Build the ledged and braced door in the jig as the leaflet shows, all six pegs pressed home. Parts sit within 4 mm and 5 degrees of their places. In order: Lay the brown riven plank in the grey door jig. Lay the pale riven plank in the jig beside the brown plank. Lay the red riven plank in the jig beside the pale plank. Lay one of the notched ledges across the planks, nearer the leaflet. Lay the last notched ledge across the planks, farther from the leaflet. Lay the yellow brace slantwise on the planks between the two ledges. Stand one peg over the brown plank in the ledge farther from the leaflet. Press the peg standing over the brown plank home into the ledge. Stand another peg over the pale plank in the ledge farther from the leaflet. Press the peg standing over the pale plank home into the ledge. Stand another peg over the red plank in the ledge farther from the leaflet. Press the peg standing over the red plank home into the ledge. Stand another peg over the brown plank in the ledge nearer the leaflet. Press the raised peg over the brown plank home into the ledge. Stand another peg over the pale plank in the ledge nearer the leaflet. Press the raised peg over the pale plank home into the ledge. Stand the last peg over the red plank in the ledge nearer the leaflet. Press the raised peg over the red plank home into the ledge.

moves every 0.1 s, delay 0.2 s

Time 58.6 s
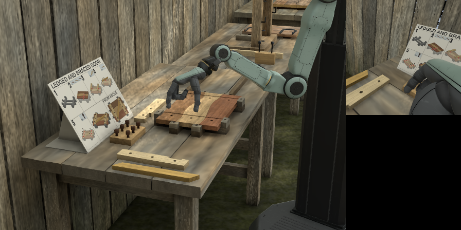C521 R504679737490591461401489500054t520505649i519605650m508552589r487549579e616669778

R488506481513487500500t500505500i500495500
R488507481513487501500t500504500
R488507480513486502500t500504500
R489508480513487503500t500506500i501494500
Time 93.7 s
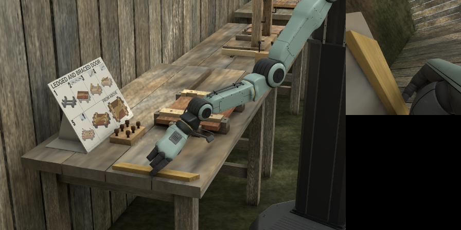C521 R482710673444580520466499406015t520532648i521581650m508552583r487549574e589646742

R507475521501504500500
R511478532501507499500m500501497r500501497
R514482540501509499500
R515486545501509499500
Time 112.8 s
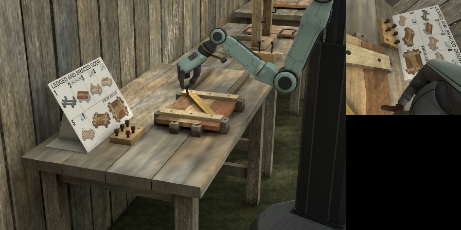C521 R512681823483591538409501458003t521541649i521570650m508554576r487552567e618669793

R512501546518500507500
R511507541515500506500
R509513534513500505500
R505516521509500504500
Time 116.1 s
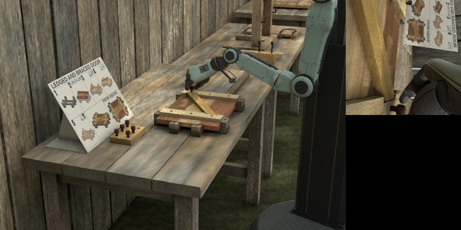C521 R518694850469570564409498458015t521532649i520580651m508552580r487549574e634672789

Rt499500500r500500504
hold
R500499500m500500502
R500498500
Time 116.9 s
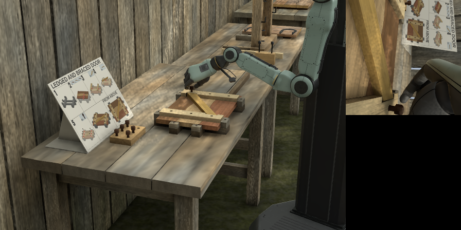C521 R518692850469570564409498458015t520532649i520580651m508552589r487548580e634672789

R496490498
R492493495
R488498494
R489501495
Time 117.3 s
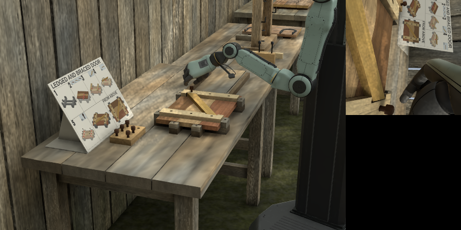C521 R515688848469570564409498458015t519532649i520580651m508552589r487548580e631672790

R493503496
R498507498
R500509500
R501510500
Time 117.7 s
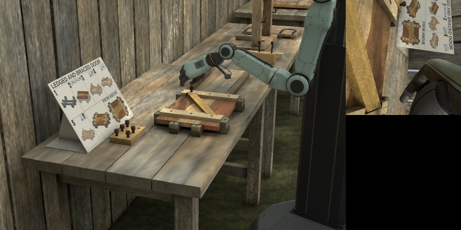C521 R512690847469570564409498458015t519533649i520580651m508552589r487548580e630672790

R501512499t503500500
R500513498t506501500
R500514498t509501500
R500517499t512501501
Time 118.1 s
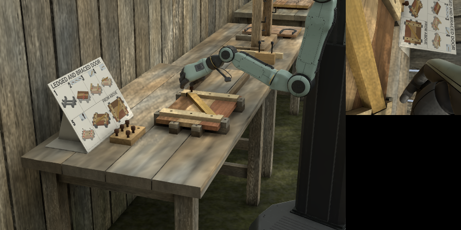C521 R512692847469569565409498458015t510532648i520580651m508552589r487548580e631672790

R500518499t515501501
R500513499t515501501
Rt517502501
Rt519502501
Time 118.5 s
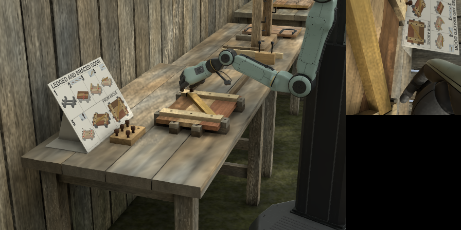C521 R512695846469569565409499458015t511532648i520580651m508552589r487548580e631672789

Rt520502501
Rt522502501
R500513499t523502501
R500516499t524503500
R501518499t525503500
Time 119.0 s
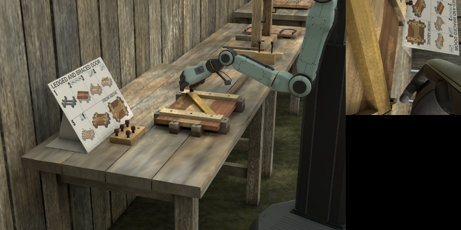C521 R512695846469569566409499458015t512532648i520580651m508552589r487548580e631672789

R501520500t527504500
R500521500t528503500
Rt530504500
R500520500t531504499
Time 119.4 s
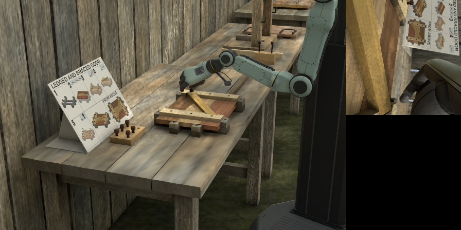C521 R512695846469568567409499458015t511532648i520580651m508552589r487548580e631672789

Rt532504499
R500519500t533505499
R501513500t533505499
R501505500
R499491498t530505498
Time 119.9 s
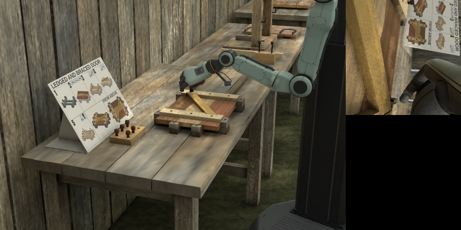C521 R512695846469568567409500458015t513533648i520580651m508552589r487548580e631672789

R498479493496499500500
R490478479497497501500
R480480466499496502500t489498501
R476488459499495501500t479496502
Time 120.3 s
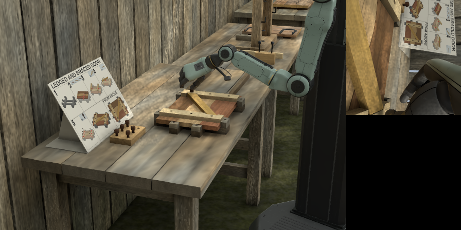C521 R511688844469570564410499457010t543537647i520580650m508552589r487548580e629672790

R475495458499494501500t480496502
R475499458500494501500t489498501
R475500457500494500500t495499500
R475501456500494500500
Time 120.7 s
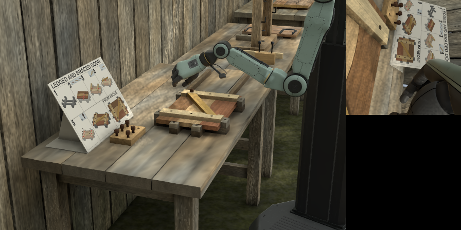C521 R500684826463570561413498450014t522533649i520580650m508552589r487548580e623671788

R475501457500494501500
R475501458499494501500
R475502457499493501500
R475501457500493501500
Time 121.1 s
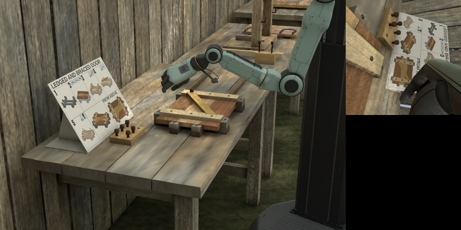C521 R488684804457570557419498442014t519533649i520580650m508552589r487548580e616669785

R475501457500494501500
R475502457500494500500
R475502458499494500500
R475502458499494501500
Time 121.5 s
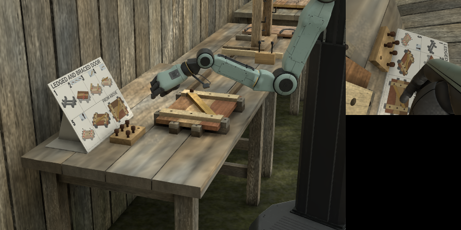C521 R476685784452569554424498435014t519533649i520580650m508552589r487548580e607666781

R476504458500493501500
R476507458500493501500
R476510459499494501500
R479515464499495500500
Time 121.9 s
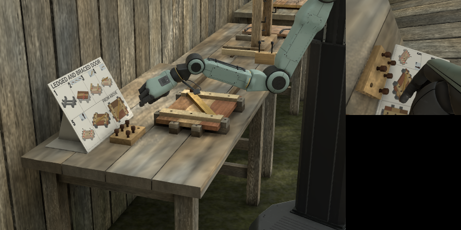C521 R467686767447569550430498429014t519533649i520580650m508552589r487548580e597661775

R483520471500495500500
R489520482
R495517492499498501500
R499511498
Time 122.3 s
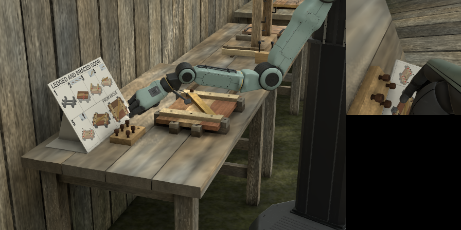C521 R458693752444569546435498424014t519533649i520580650m508552589r487548580e590657770

hold
hold
R500505502
R500510503
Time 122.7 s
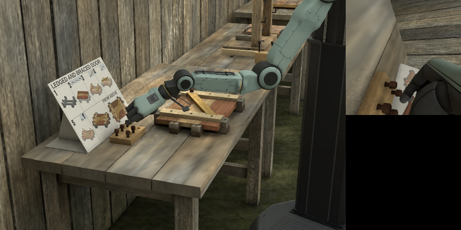C521 R457697751443569545436497423014t519533649i520580650m508552589r487548580e590657770

R500512502
R500510501
R500508500
R500507500t500502500i500497500
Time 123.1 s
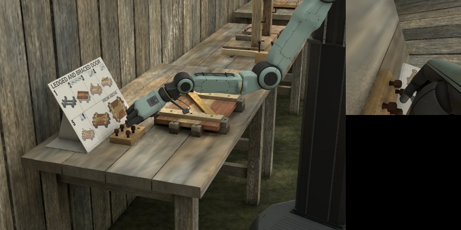C521 R457701752443569545436497423014t519533649i520580650m508552589r487548580e590657771

R500505500t500505500i501493500
R500503500
Rt500504500i501493500
Rt500504500i501494500
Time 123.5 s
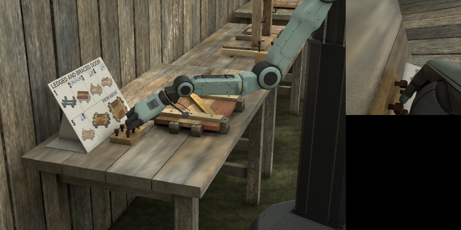C521 R457704752443569545436497423009t520536649i521576651m508552589r487548580e590657771

Rt500499500i500497499
Rt501509497i501490496m500500499r500500499
Rt502519494i503482493m500500496r500500496
Rt502526491i504477491
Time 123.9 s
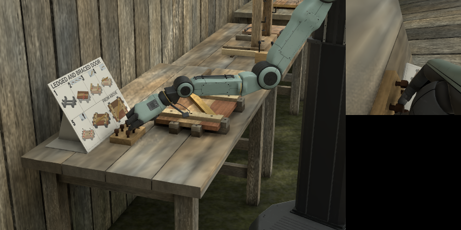C521 R457704751443569545436497423006t519537649i521571650m508552589r487548580e590657771

R500499500t503525491i504477491m500500496r500500496
R501493500t502516495i503484494m500500496r500500497
R501485500t501508498i501491497m500500496r500500497
R504477502t502508497i502489496m500500496r500500497
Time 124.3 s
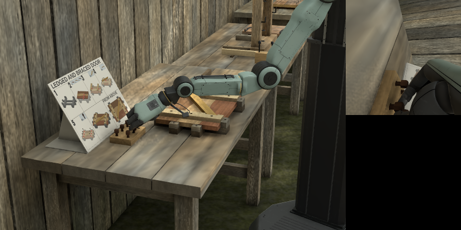C521 R457704752443569545436497423000t520542647i522569649m508552584r487548575e590657771

R510471505t502507498i502488496m500500496r500501497
R518471517500501500500t501505499i501493498m500500496r500501497
R525476528500502500500t500493503i499508503m499500510r500500508
R530484535500503500500t500496502i499504502
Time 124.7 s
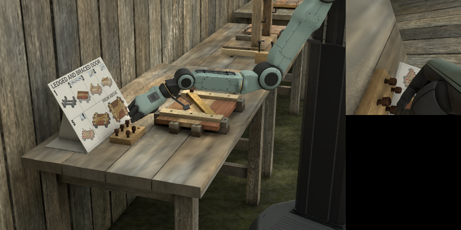C521 R459693754443569545436496423000t520548646i523562648m508553579r487549571e594659773

R533489537t500500502i500501502
R534493537501503499500t500503501i500497501
R526496529t500504500i501496500r500500501
R512499514t500504500
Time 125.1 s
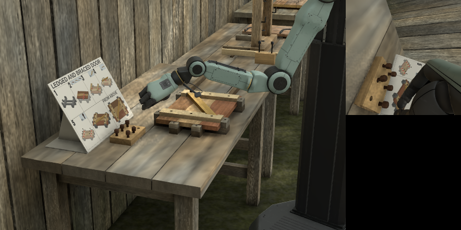C521 R473686769444569546434496425000t520545649i522566651m508552589r487549579e607666779

Rt501510497i502489496m500500499r500500499
Rt502518493i503481492m501500496r500500496
Rt501515494i502484494
R500500500t501507498i501493498m500500496r500500496
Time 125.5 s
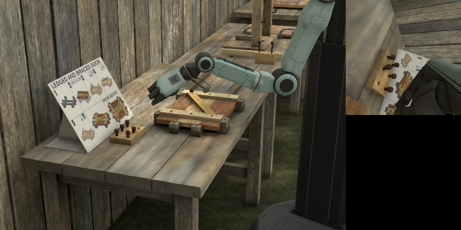C521 R478685775445569547433497426000t520548649i523562650m508553589r487549579e610667780

Rt501501499i501498499m500500496r500500497
R500499500m500500496r500500497
R500494500t500502499m500500497r500501497
R500488499
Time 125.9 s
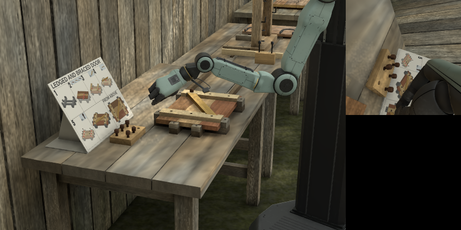C521 R478685775445569548433497426000t519547648i523562650m508553583r487549574e610667780

R493487491500504500500t500499499i500501500m500500501r500501501
R484490481501510500500t500492500i498510501m500500505r500499505
R477500473501514500500t500486501i498517501m500500507r500499507
R473511468501515500500t500487501i498515500m500500507r500499506
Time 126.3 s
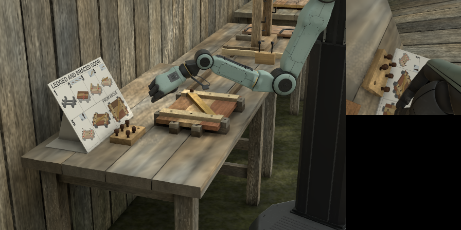C521 R476681772447569550429497429000t519546648i523564650m508553582r487550573e605665777

R475515469502515500500m500500503
R479515472502513500500m500500502
R481515475501511500500
R483517479500510500500
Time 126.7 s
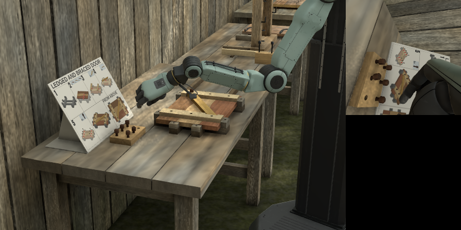C521 R466685760461568562415499448015t519533649i521580650m508552589r487548580e592657766

R485518483500508500500
R487518485500507500500
R492517490500505500500t500501500
R497514494
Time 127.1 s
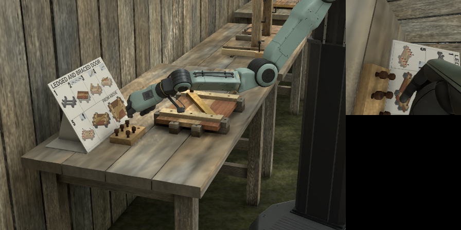C521 R459693751471567568408500461015t519532649i521580650m508552590r487548580e581647757

R499508498500500500500
hold
hold
hold
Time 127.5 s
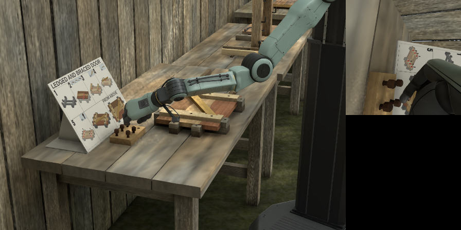C521 R457697749473567570407500464014t519533649i521580650m508552590r487548580e578644756

R500506501
R500511502
R500512502
R500511501
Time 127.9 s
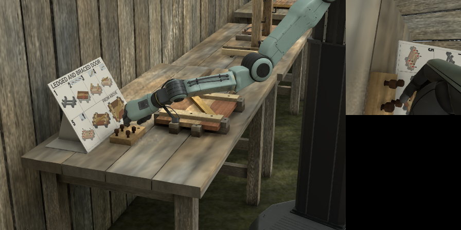C521 R457701749473567569407500464014t519533649i521580650m508552590r487548580e578644756

R500509500
R500507500t500502500i500499500
R500505500t500505500i500496500
R500503500
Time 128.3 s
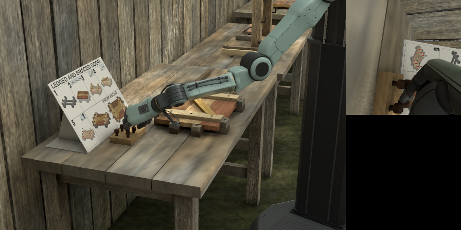C521 R457704749473567569407500464014t519533649i521580650m508552590r487548580e577643755

Rt500504500i500496500
Rt500504500i500496500
Rt500504500i501496500
Rt500504500i501496500
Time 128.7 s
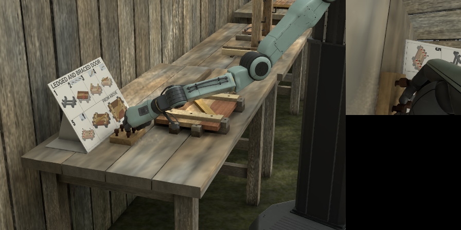C521 R457705749473567569407500464005t520539649i521574650m508552590r487548580e577642755

Rt500501500i500499500
Rt501509497i501490497m500500498r500500498
R500499500t502519493i503481493m500499496r500500496
R500496499t502525491i504475490
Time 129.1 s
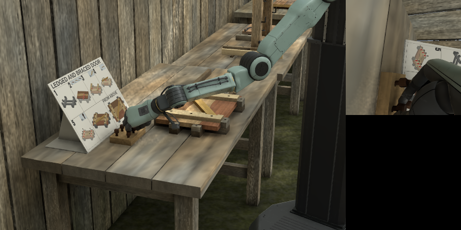C521 R457705749473567569407500464003t520540649i521573650m508552590r487548579e577642755

R501493498m500500496r500500496
R502489497t503524491m500500496r500500497
R501486497m500500496r500500497
R501484499i504475490m500500496r500501497
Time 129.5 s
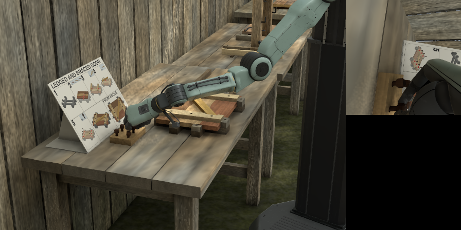C521 R457702749473567569407500464001t519542648i521572650m508552584r487548574e578643755

R502483502
R507481509499499500500m500500496r500501497
R514480516
R521483523499499499500m500500497r500501497
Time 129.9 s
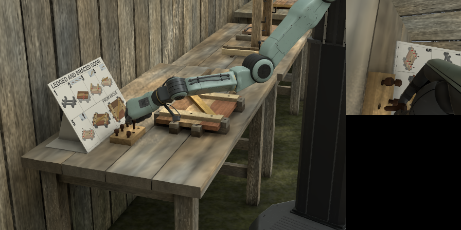C521 R459694750472567568407500463001t519542648i521572650m508552580r487550571e581647757

R524486527499499499500
R526490531498499499500m500501498r499502499
R531493535498499499500
R535494540498499499500
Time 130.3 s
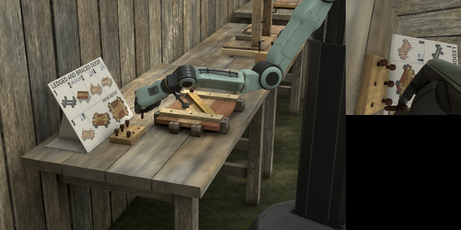C521 R469688761471570566408500461001t519542648i521572650m508553577r487551568e592657766

R536496542498498499500
R536497542498498499500
R536498542498499498500
R536498542498499498500
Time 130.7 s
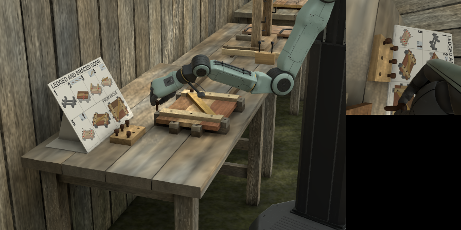C521 R484686779470572562410499457001t519542648i521572650m508553576r486552568e608666776

R535498541498499499500
R536498541498499499500
R536498542498498498500
R536498542498498498500
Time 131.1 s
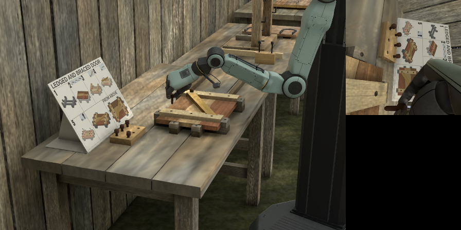C521 R500685797469575558411498455001t519542648i521572650m508553576r486552568e623671783

R536498542497499498500
R536498541497499498500
R535498541498499498500
R535499542498499498500
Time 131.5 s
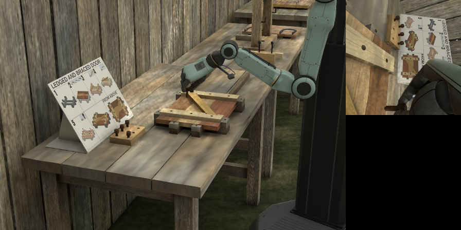C521 R516683815469578554412498452001t519542648i521572650m508553576r486552568e634672785

R535500542498498498500
R534501540498498498500
R531504535498499498500
R525507529
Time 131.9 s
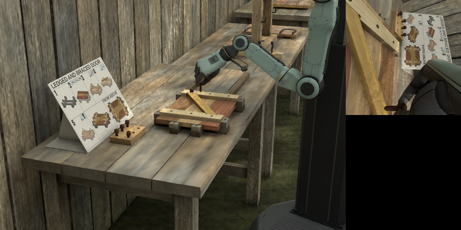C521 R531683833468581550414498448001t519542648i521572650m508553576r486552568e640673786

R515510519499500499500
R507511509
R502507503
hold
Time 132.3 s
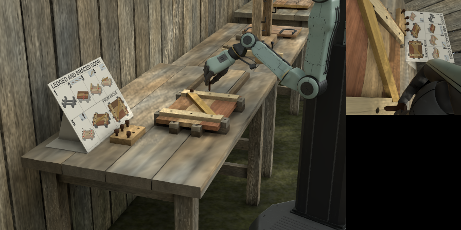C521 R539687842468582548415497448001t519542648i521572650m508553576r486552568e642673785

hold
R500501500
R501503501499500500500
R502505502497500500500
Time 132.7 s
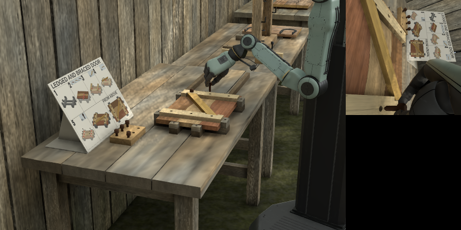C521 R539688842469582548415498448001t519542648i521572650m508553576r486552568e642673785

R501505501
R500505500
R500506500
R500507500
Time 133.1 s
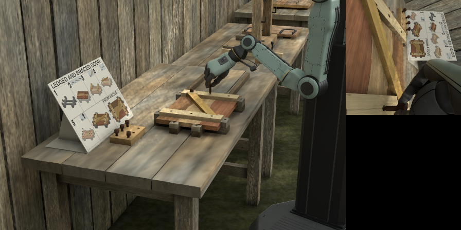C521 R539690843469583546415497448001t519542648i521572650m508553576r486552568e642673785

R500507500
R500506500
R500506500t504523491m500501500r500500499
R500507500
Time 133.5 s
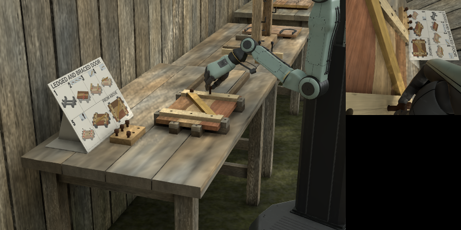C521 R539693843469583546415497448001t519542648i521572650m508553576r486552568e643673784

R500507500
R500506500t503517494i503481493
Rt501506498i501493498
Rt500499500i500501500
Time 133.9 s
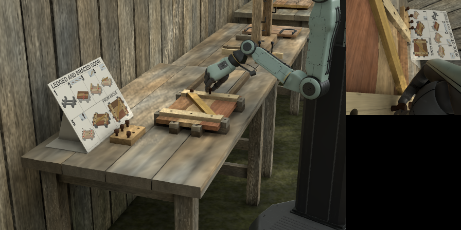C521 R539695843468583546415496448002t519542648i521572650m508554576r486552567e643673784

hold
hold
Rt501500500i500500499
Rt501497500i500502500
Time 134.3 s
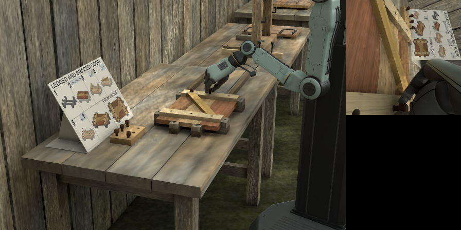C521 R539696843469583546415497448005t519540648i521574650m508554576r486552567e643673784

Rt500493500i499506500m500498503r500499504
Rt500493500i499506500m500499504r501497507
Ri499503500m500499509r501497508
Rm500501506r500498507
Ri500499500m500500504r500500505
